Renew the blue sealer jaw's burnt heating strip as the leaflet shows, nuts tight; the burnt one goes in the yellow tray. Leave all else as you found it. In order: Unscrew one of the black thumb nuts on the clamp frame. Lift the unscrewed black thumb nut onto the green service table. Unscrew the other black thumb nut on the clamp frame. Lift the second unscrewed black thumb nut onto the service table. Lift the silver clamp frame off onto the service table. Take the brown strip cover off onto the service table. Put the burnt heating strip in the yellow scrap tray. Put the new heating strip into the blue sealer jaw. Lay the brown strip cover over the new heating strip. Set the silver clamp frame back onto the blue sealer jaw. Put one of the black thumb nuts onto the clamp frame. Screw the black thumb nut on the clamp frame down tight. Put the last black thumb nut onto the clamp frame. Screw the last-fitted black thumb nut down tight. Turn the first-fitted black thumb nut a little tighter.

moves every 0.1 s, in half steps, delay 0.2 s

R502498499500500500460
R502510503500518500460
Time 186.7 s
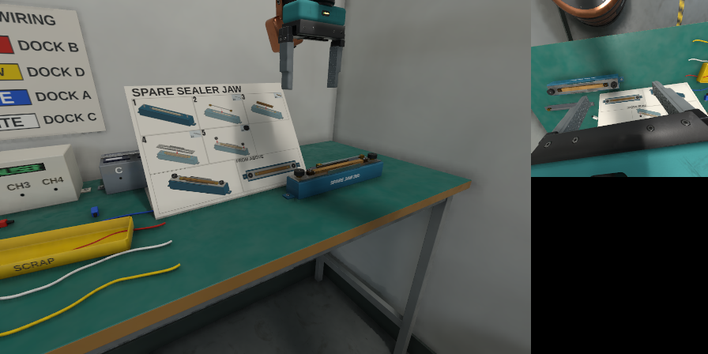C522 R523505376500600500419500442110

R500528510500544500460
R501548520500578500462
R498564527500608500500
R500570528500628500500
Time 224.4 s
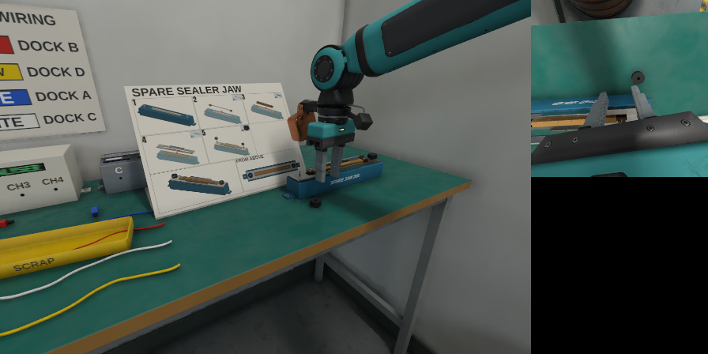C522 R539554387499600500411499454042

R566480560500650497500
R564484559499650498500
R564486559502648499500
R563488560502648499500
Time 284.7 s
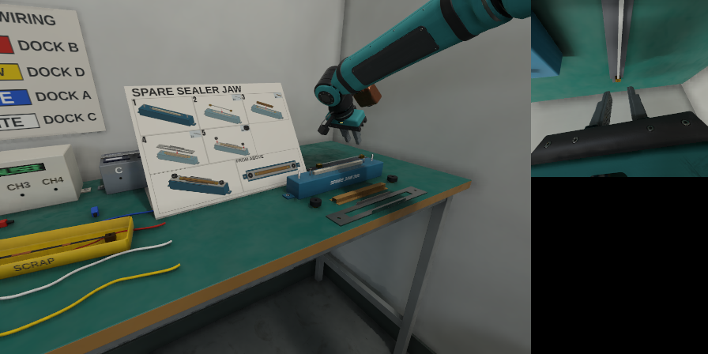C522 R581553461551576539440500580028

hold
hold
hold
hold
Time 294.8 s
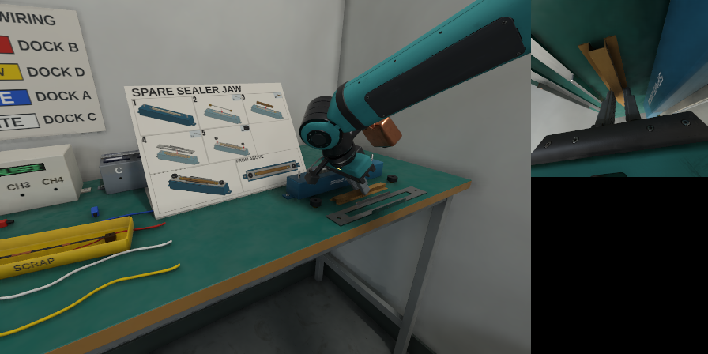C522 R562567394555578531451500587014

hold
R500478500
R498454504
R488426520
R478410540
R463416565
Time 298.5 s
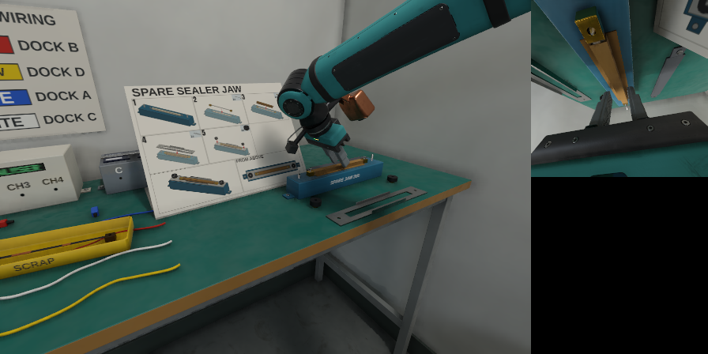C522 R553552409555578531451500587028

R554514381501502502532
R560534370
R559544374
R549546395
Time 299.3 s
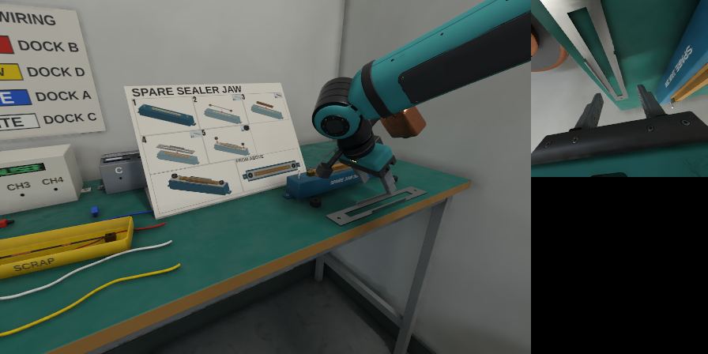C522 R567560380555578531451499587060

hold
hold
hold
hold
R511510504
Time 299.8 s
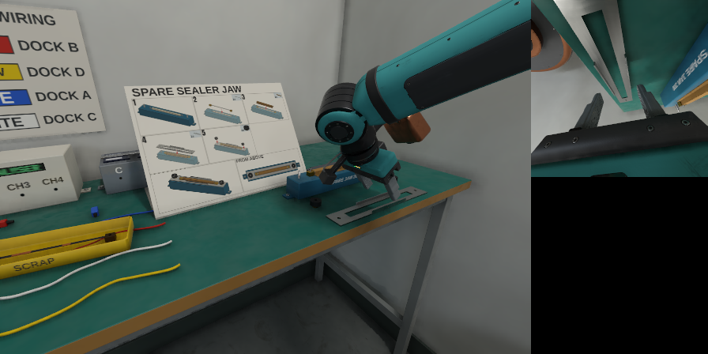C522 R567561379555578530451500587060

R517522509
R519534508
R513536507
R507528502
hold
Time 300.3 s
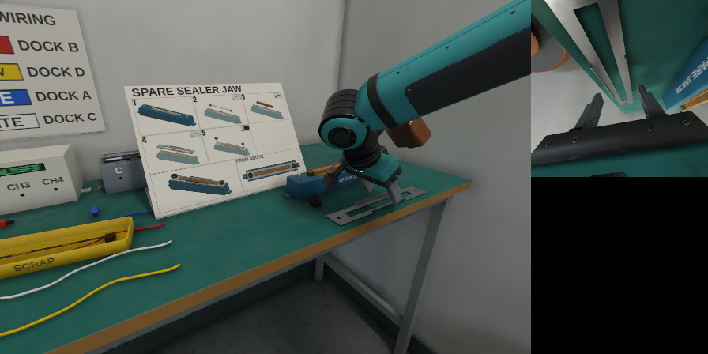C522 R569565380555578530451500587060

R502504499
hold
R502498499500500500460
R502498499500500500460
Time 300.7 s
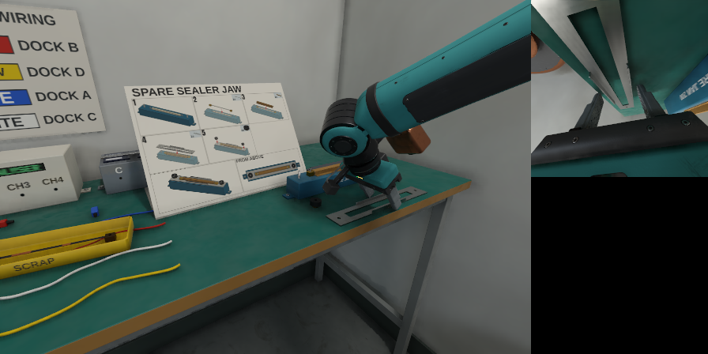C522 R570567380555578530451500587060

R502498499500500500460
R502498499501500502490
R502498499501500502490
R502498499500500500490
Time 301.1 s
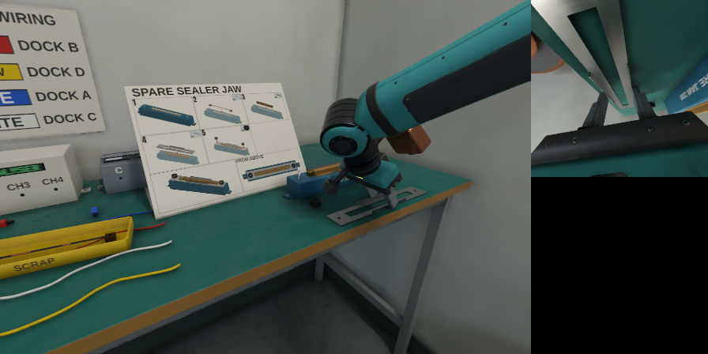C522 R570567380555578530451500587043

R502498499500500500500
hold
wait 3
R498478504
R493456511
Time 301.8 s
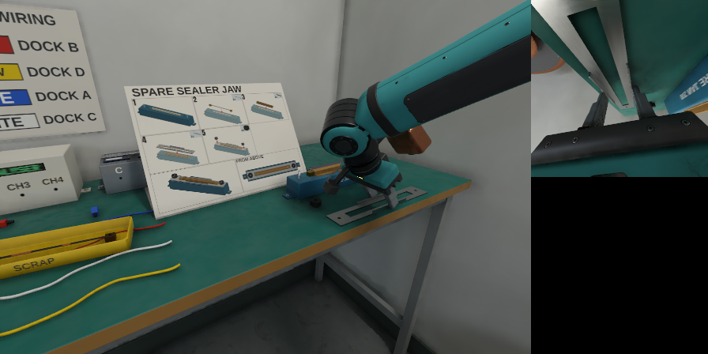C522 R570567380555578530451500587043

R480434536
R464424561
R451426590
R442434607
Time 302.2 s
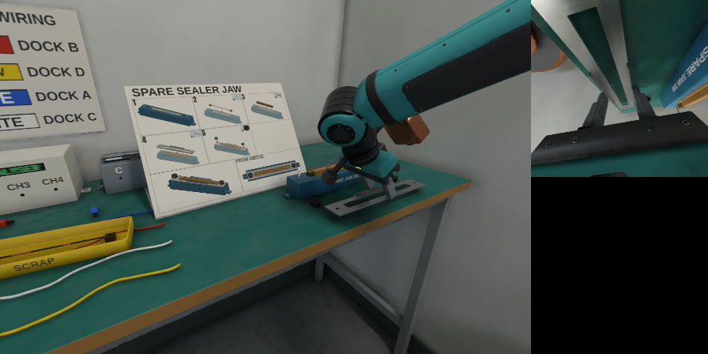C522 R567559384555578530451500587043

R437446614
R439460613
R448476595
R460490572
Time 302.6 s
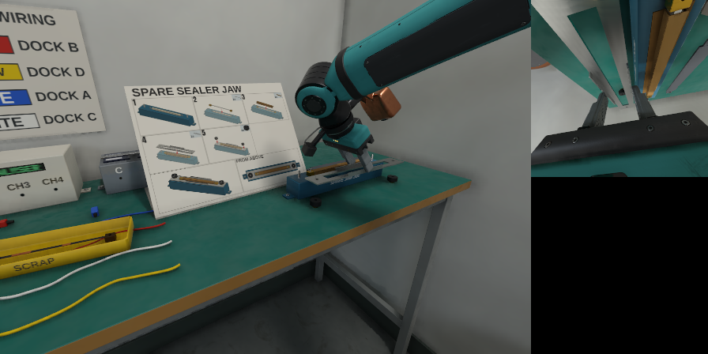C522 R557550404555578530452500588043

R476496544
R489498522
hold
hold
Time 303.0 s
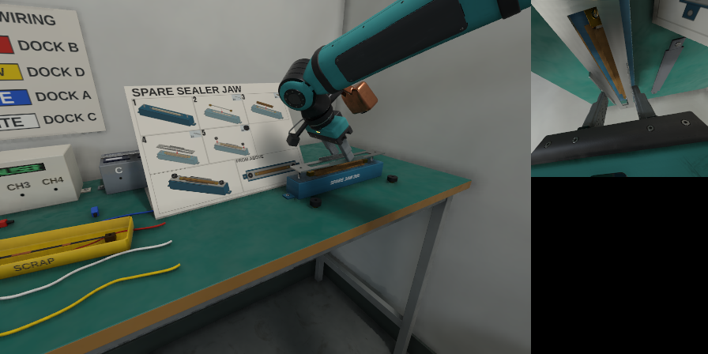C522 R553550411555578530452500587043

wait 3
R500504497
R499510498
R499518498
R500522500
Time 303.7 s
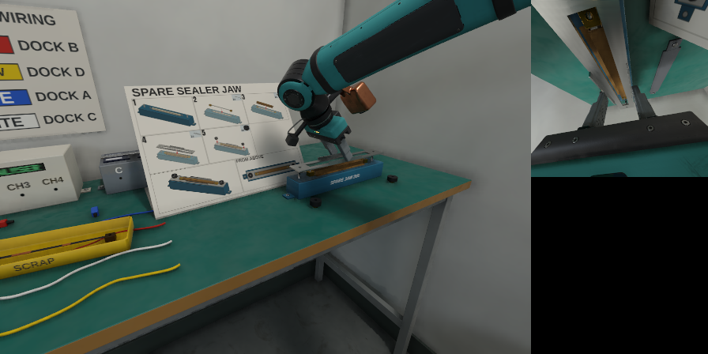C522 R552550411555578531451500587043

R502526499
R502526499
R502520499
R502510499
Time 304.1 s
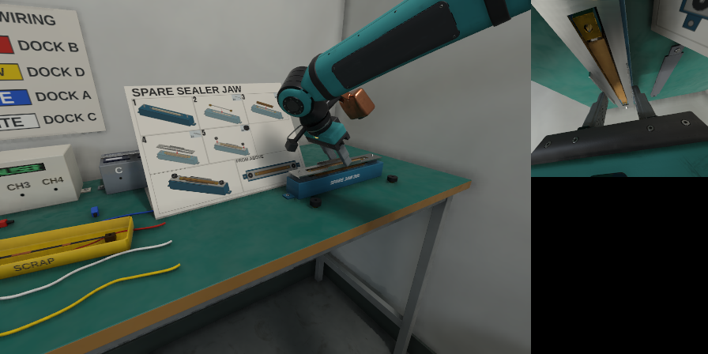C522 R552554411555578531451500587043

hold
hold
R502498499500500500517
hold
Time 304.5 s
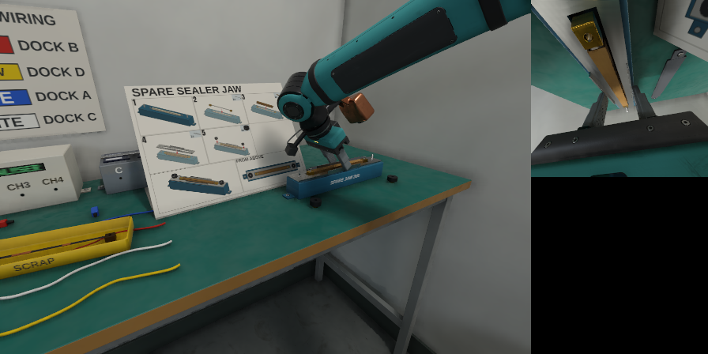C522 R552556411555578531451500587043

hold
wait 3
R503476500500488503500
R506458501495474507500
R524448504488446514500
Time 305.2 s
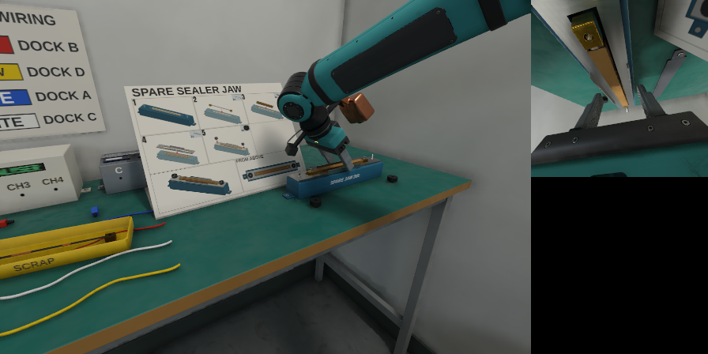C522 R552556411555578530451500587060

R542452508482420519500
R555468508478406520500
R556484506477402519500
R554496503477404516482
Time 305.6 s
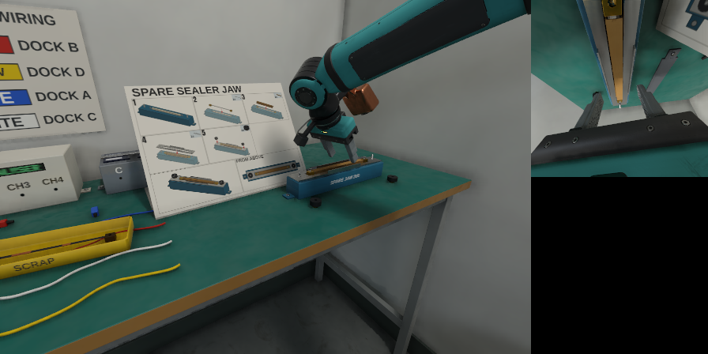C522 R556549412539584538429501570060

R552506502477408513500
R551508500475408510500
R552512497474410506500
R553514496473408501500
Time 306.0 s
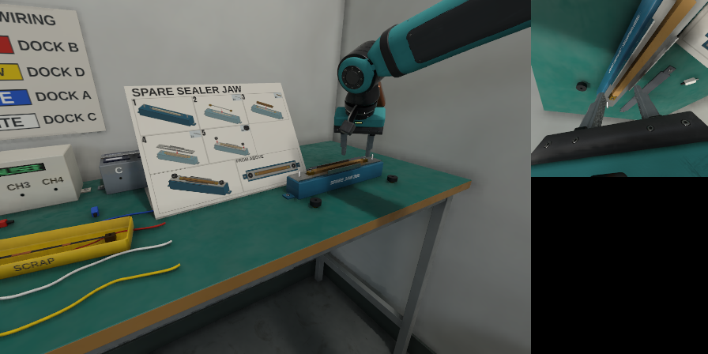C522 R564549413511591539403501525042

R557516495472404497500
R559518494472402494500
R569524494470394488500
R577530495469386481500
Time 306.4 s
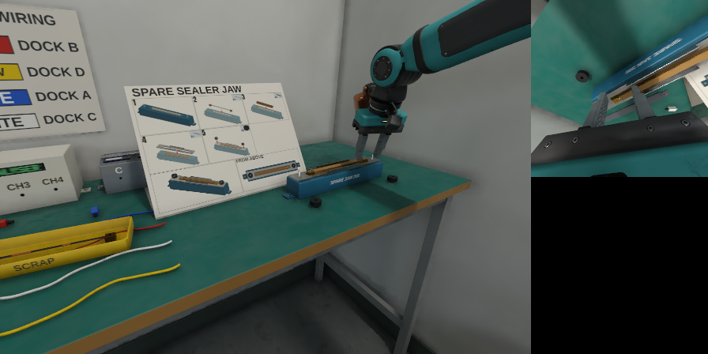C522 R573551413495597526403501476042

R583536495473388478500
R576538496477402477500
R559530497484428482500
R534518498491456489500
